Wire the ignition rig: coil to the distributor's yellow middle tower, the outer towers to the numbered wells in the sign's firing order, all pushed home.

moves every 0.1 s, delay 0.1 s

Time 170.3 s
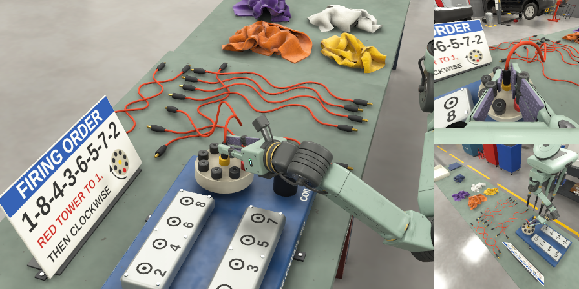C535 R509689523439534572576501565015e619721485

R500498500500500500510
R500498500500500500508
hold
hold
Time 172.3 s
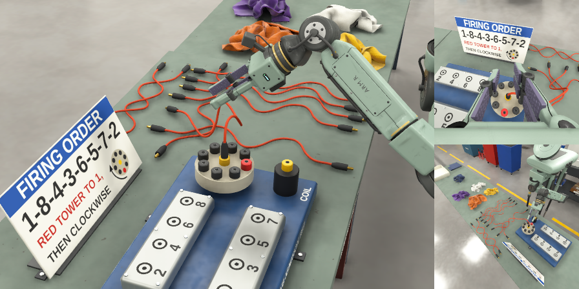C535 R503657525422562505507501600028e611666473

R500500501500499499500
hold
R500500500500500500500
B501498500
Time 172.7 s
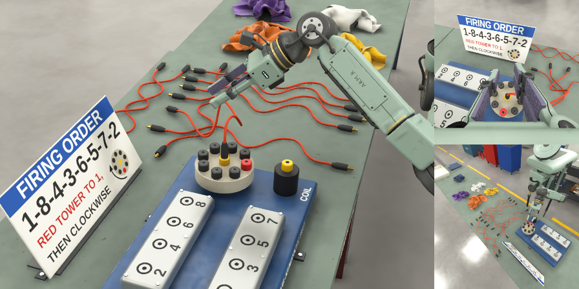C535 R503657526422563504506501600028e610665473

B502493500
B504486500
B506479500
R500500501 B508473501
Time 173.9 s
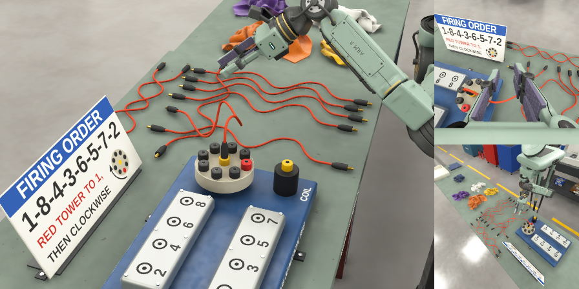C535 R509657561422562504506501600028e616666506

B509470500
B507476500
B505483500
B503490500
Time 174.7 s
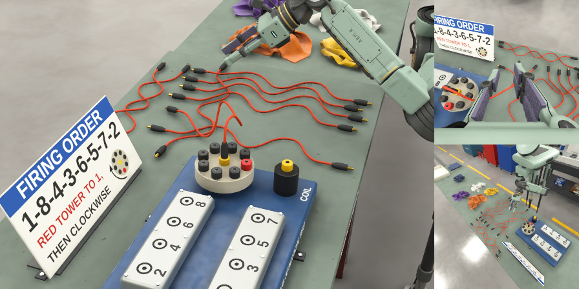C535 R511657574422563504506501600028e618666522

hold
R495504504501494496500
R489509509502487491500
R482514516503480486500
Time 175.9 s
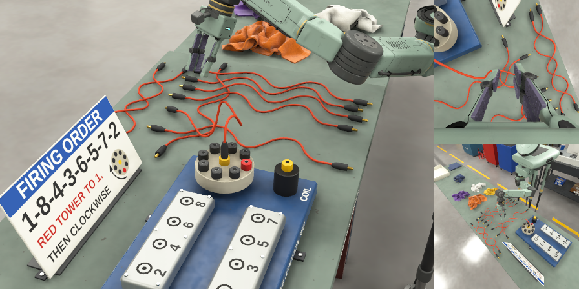C535 R490675592470593479426491566028e579647552

R477521523513468495500
R479521522513468496500
R482519521512468497500
R484518521511466498500
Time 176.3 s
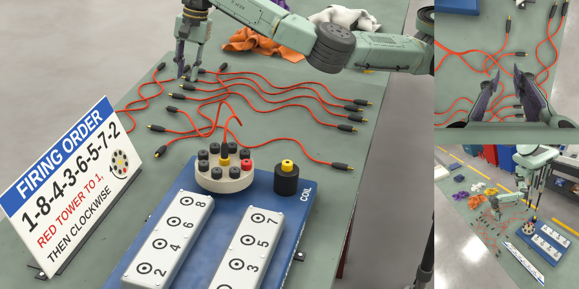C535 R480685602487598488402489518028e565650571

R486517521510466498500
R489517520510466498500
R490516519510466498500
R491519518509466499500
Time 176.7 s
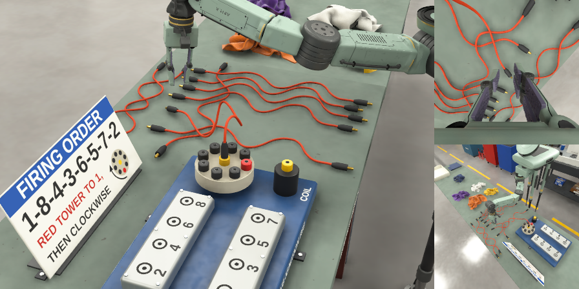C535 R475691610494600496404493474028e561653580

R492523517508469500500
R494527514507474500500
R495530510505480500500
R497528506503488501500
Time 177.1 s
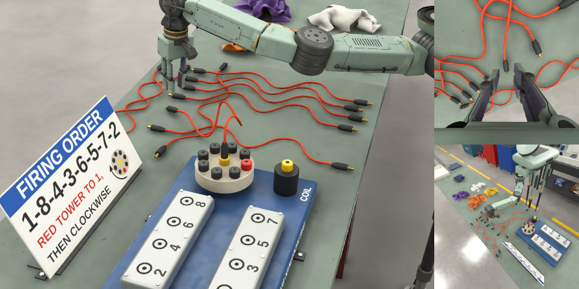C535 R472703617494600505425499434028e559661584

R499524503502494501500
R500514501
hold
R500500500500500500500
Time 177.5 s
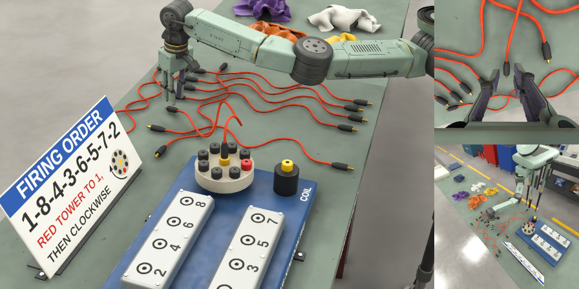C535 R472709618493600507428500430028e559665582

hold
R500502499
R500513499501500501500
R500524499
R500525500501500501500
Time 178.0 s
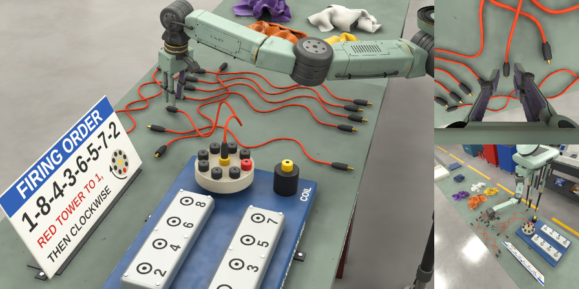C535 R472711618493599507428500430028e559666581

R500519501
R500510500
hold
hold
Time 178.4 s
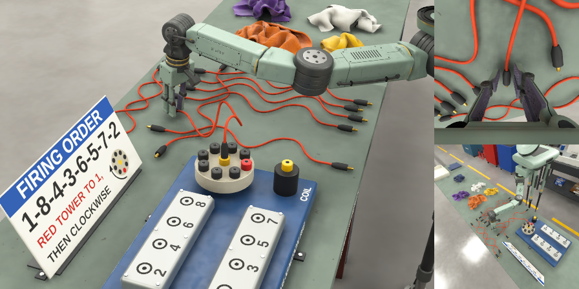C535 R472719618492599508428500430028e560670578

R500500500500500500472
hold
hold
hold
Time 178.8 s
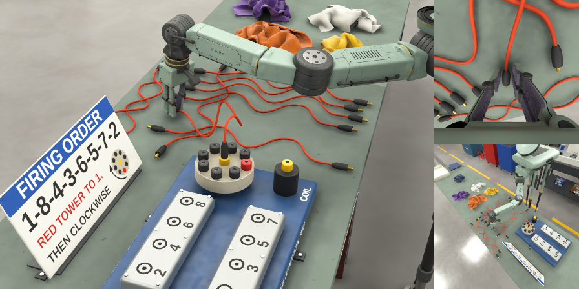C535 R472719618492599508428500430017e560670578

hold
hold
hold
hold
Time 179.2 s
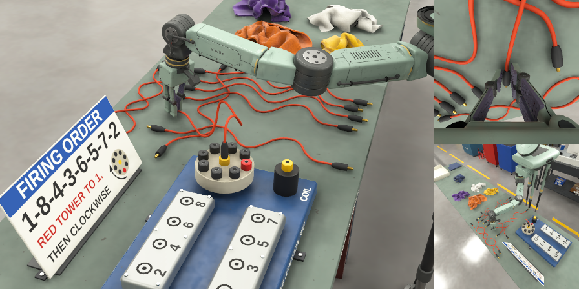C535 R472719618492599508428500430016e560670578

hold
hold
R501485500
R501471500
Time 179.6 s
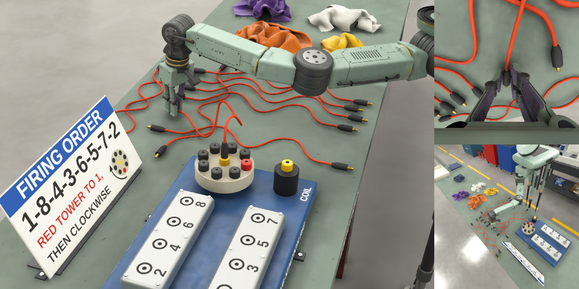C535 R472718618492599508429500430016e560669578

R500465499500501500500
R501471498500502500500
R505472492498508500500
R511470484496515499500
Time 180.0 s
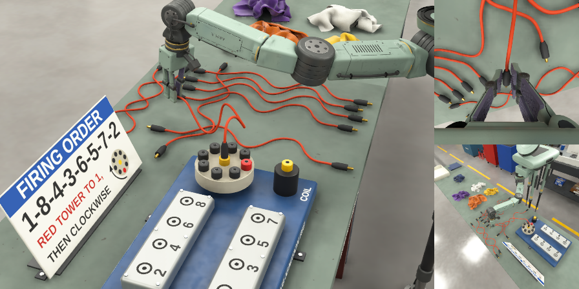C535 R473704616492599507425499434016e560662579

R516467474494524500500
R519464467493530500500
R522463464492533501500
R523463462492535502500e520476469
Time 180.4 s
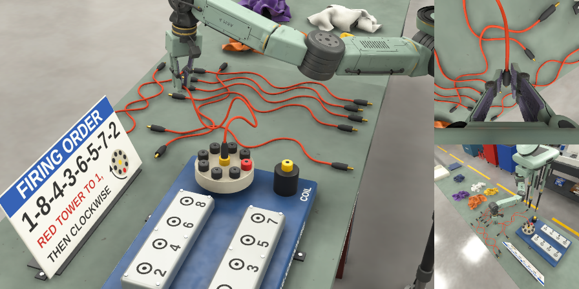C535 R480690604493600501405493468016e565654570

R523464461492536503500e525475466
R523466461492535504500
R523468462492535505500
R523469462493535505500
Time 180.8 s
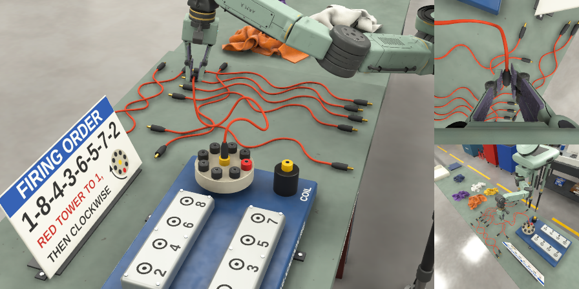C535 R490675588485599495403486520016e577646555

R524469461494535505500
R525470460494535506500
R525472460494534507500
R526472459493534507500
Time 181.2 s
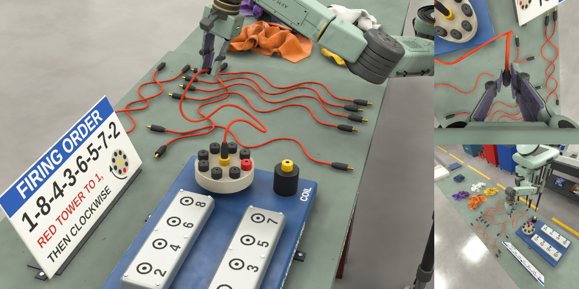C535 R500663571473596496426482565016e592643541

R527475458493533508500
R528477457493533509500
R529481456493533511500
R530483456494533512500e540524475
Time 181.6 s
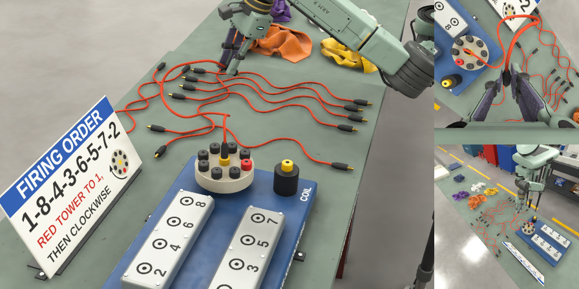C535 R511654556461592502462482591016e605645532

R530488458495532513500
R530492458497532514500
R530498459499530516500
R530505460502529517500
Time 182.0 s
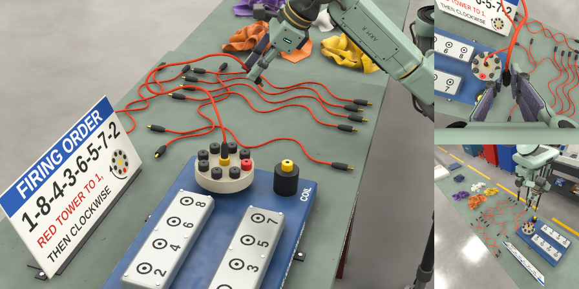C535 R525649536446582521515485598016e625661521

R530513463504529518500
R530521465505529519500
R529529469506527520500
R527534474507524520500
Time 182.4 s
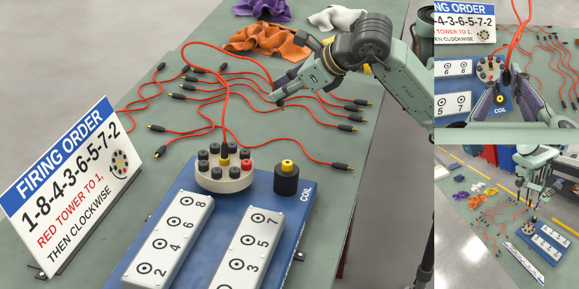C535 R538657521440562549556489582016e633682519

R522536482507520518500e510540505
R516536489506516515500e509533506
R507534497507511512500e506531508
R499531503507505508500
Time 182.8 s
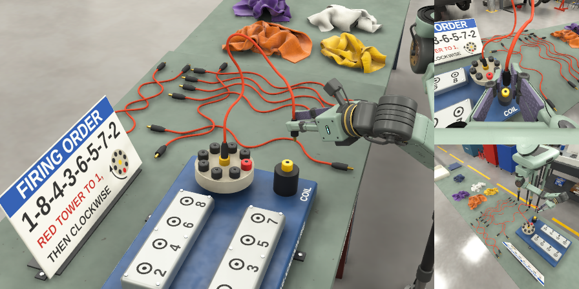C535 R545672516441542569575497566016e637698522

R495528507505502505500
R494524507
R496514504501500501500
hold
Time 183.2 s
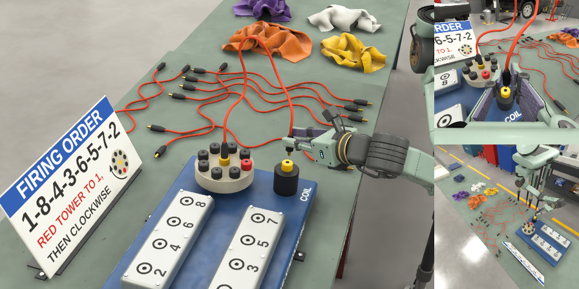C535 R543681518440536572576498565016e637706525

hold
hold
R500504500499500501500
R500508499
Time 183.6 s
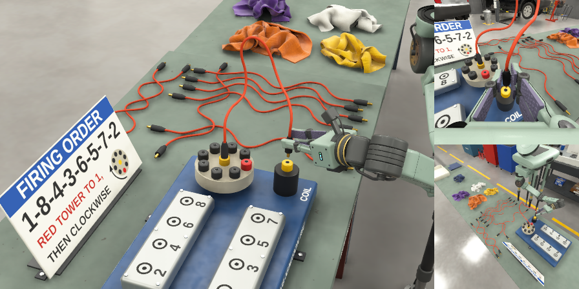C535 R543682518440536572576499565016e637707525

R500509499
R500507499
R500506500
R500506500
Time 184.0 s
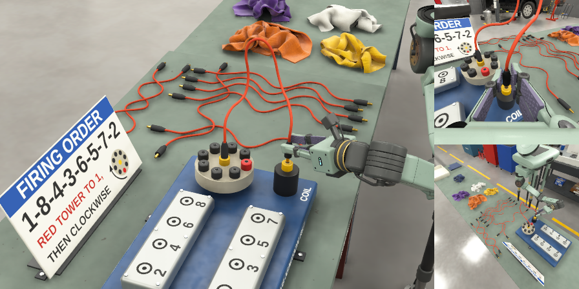C535 R543685518440536572576499565016e638709526

R500504500
hold
R500502500
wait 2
R500504500
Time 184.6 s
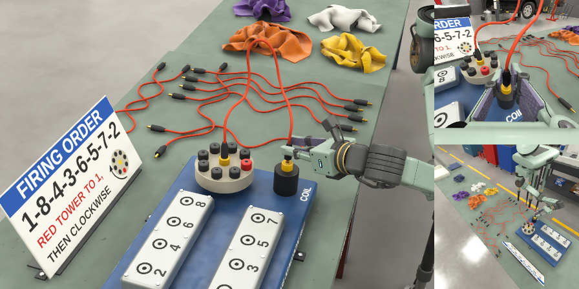C535 R543686518440535571576500565016e638710527

R500506500
hold
hold
hold
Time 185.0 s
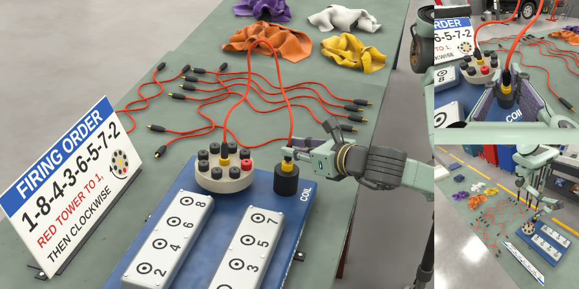C535 R543686518439535572576500565016e638710527

hold
R498509501499500498500
R497515501498500496500
R496519501498499496500
R496523502497499495500
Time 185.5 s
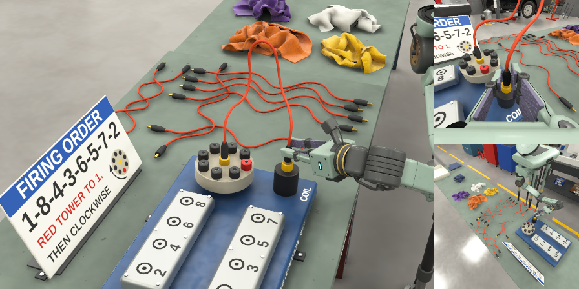C535 R543688518440536571576499565016e638711527

R496521501
R496522501
hold
R496521501
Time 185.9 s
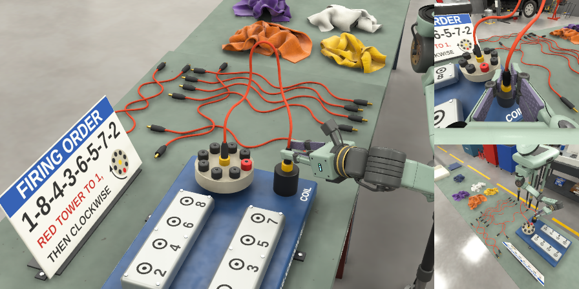C535 R543688518439536570575499566016e638711527

R497514501498501497500
R498507501499501498500
R500502500500501500500
R500499500
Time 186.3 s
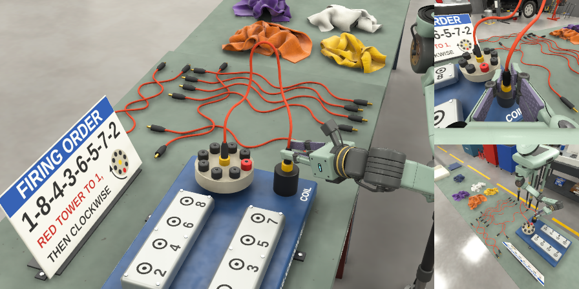C535 R543688518439536571576499565016e638711527

R501498500500501501500
hold
hold
R501498500500500500510
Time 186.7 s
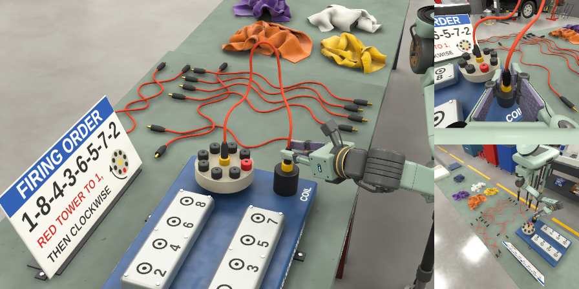C535 R543688518440536571576499565016e638711527

R501498500500500500507
hold
hold
R501500498
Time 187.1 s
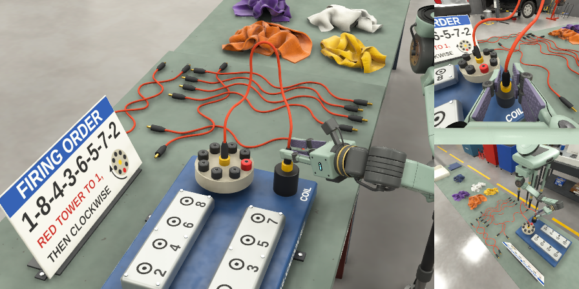C535 R543688518440536571576500565023e638711527

R507495491
R514489483500500500505
R518485482
R517484490500502499500
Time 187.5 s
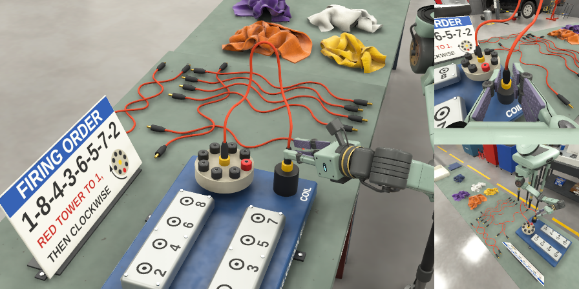C535 R546686514440536571576500565023e639709526

R514481509498505497500e510482492
R512479527497507495500e512482492
R512478543495508493500e509485494
R510478553494509491500
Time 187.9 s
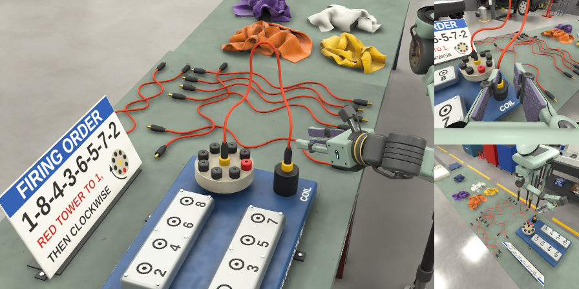C535 R553676519447541574581497559028e644701522

R507482559490508489500
R504488561486506487500e498475493
R501495563482503484500e499462491
R499501563478500483500e499451491
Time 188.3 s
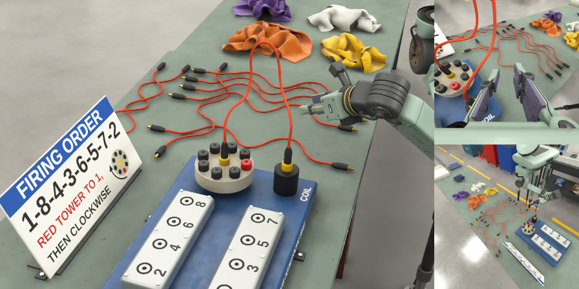C535 R556670544463561570585492552028e644690520

R500507560476496482500e495445494
R504512560475493482500e488442497
R511518558476490482500e486443501
R517523555477487483500
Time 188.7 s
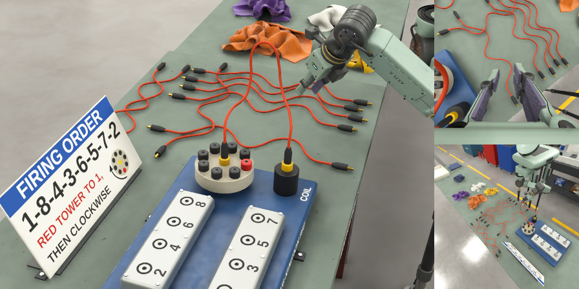C535 R557673569479588541579490561028e640666518

R525527548478484482500
R532529543479483481500
R538532537479484480500
R540532529481485480500e466463519
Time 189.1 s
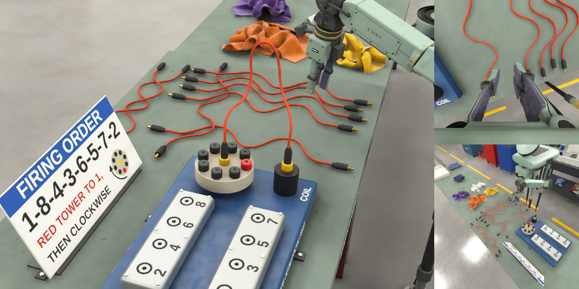C535 R566683587496599512563493578028e633648522

R539533522484486480500e465475518
R534534517488488482500e464495513
R524535512491491487500e466513506
R516534508495494491500e474518503
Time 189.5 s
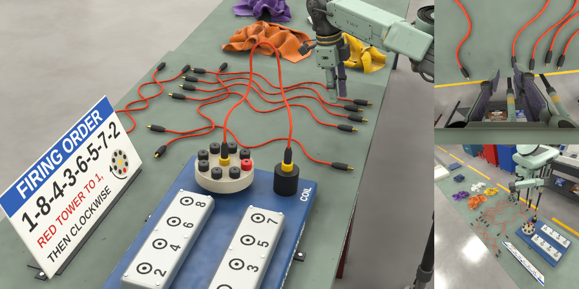C535 R583699597526596488544499590028e615639529

R509531505497497495500
R504523502499499498500
R501513501
R500505500
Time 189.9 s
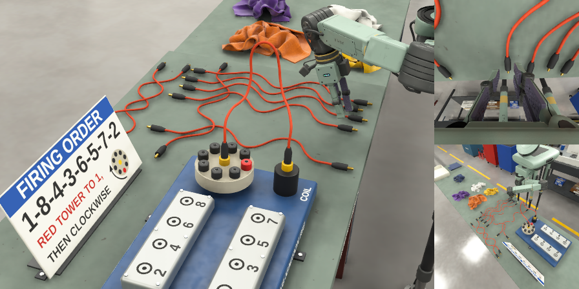C535 R586711599533593485540501592028e610643530

hold
hold
R500510500501496501500
R501519500501494501500
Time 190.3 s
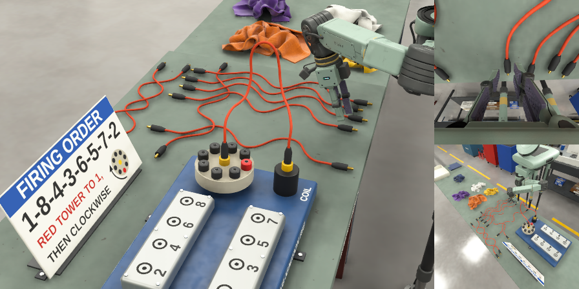C535 R586712599533593486539500592028e611644529

R501522500500495501500
R500518501
R500512501
hold
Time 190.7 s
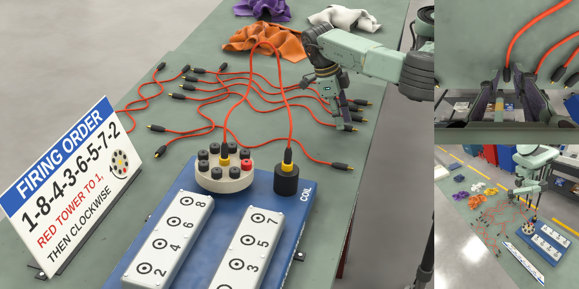C535 R587720599533594488534500594028e610647529

R500502499500500500472
hold
hold
hold
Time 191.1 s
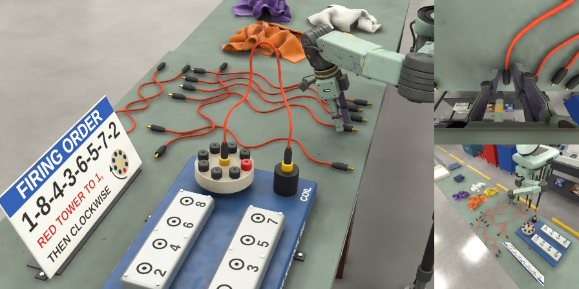C535 R587720599532594489534500594028e610647528

hold
hold
hold
hold
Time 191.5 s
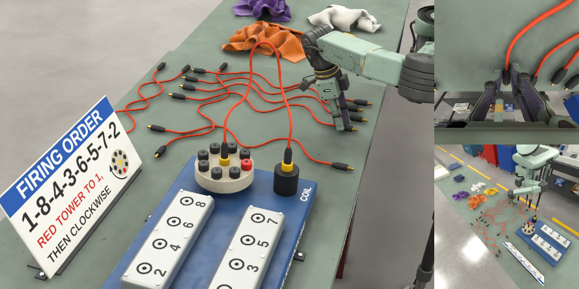C535 R587720600532594489534499594016e610648529

hold
hold
hold
hold
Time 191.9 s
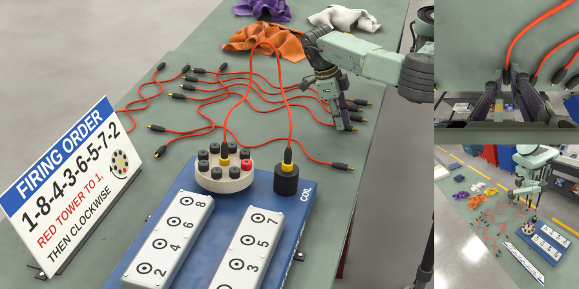C535 R587720600533594489534500594015e610648529

R499486499
R499471499
R499465499500500501500
R496468498501499502500
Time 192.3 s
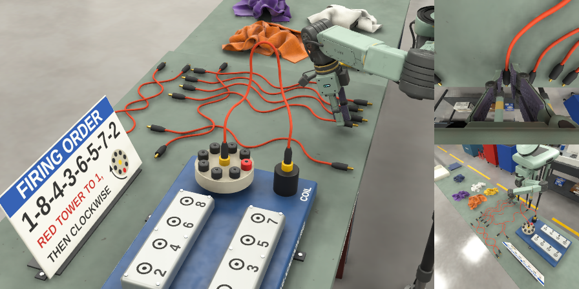C535 R586713599532594488534500594015e613643529

R484471496503497508500
R470473493504495515500
R454475488505493524500
R443476485506491530500
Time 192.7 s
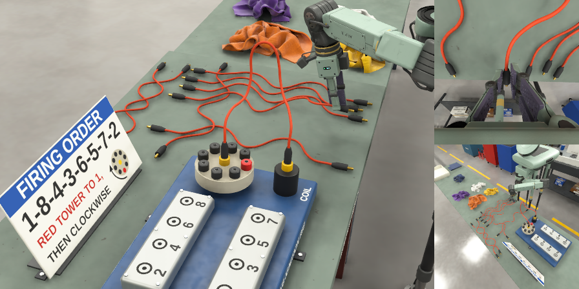C535 R578701597518598494529501596015e621640527

R437478484506488533500
R436479485505486534500
R433481487504484534500
R432482489503482533500e500505498
